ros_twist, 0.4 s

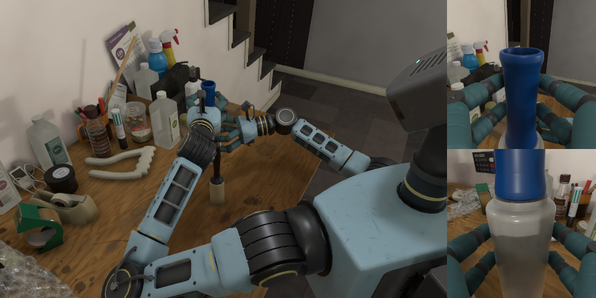R 563 214 1072, 13 98 -16, 99 -14 -1, 55, tips 18 -36 130, 19 36 131, -19 36 131, -19 -35 131. L 562 220 1194, 94 -34 -3, -34 -94 0, 30, tips 19 23 130, 19 -23 130, -19 -22 130, -19 22 130. Camera -204 383 1655, 75 -20 -63, -26 -97 0

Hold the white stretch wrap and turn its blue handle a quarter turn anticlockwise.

right_twist: {linear: {x: -0.001, y: 0.000, z: 0.000}, angular: {x: 0.00, y: 0.00, z: 0.00}}
right_gripper: {position: 0.041}
right_thumb: {thumb_x: 0.000, thumb_y: 0.000, thumb_z: 0.000}
right_index: {index_x: 0.000, index_y: 0.000, index_z: 0.000}
right_middle: {middle_x: 0.000, middle_y: 0.000, middle_z: 0.000}
right_ring: {ring_x: 0.000, ring_y: 0.000, ring_z: 0.000}
left_twist: {linear: {x: -0.001, y: 0.001, z: -0.001}, angular: {x: 0.00, y: 0.00, z: 0.04}}
left_gripper: {position: 0.015}
left_thumb: {thumb_x: 0.000, thumb_y: 0.000, thumb_z: 0.000}
left_index: {index_x: 0.000, index_y: 0.000, index_z: 0.000}
left_middle: {middle_x: 0.000, middle_y: 0.000, middle_z: 0.000}
left_ring: {ring_x: 0.000, ring_y: 0.000, ring_z: 0.000}
